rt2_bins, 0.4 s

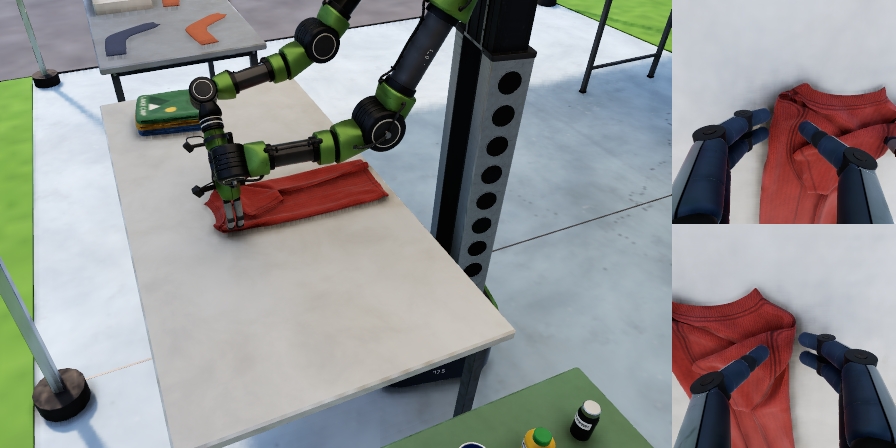R 632 15 45, -2 10 -99, 20 -98 -10, 32, tips 0 -25 145, 12 24 146, -12 24 146. L 617 190 45, 2 -10 -99, 19 -98 11, 31, tips 0 25 145, 12 -23 147, -12 -24 147. Base. Camera 583 1340 912, -16 -77 -62, -98 20 0

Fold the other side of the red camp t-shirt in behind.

0 129 129 114 130 128 126 189 128 128 128 128 128 128 128 128 128 129 128 114 128 128 130 193 128 128 128 128 128 128 128 128 128 128 128 128
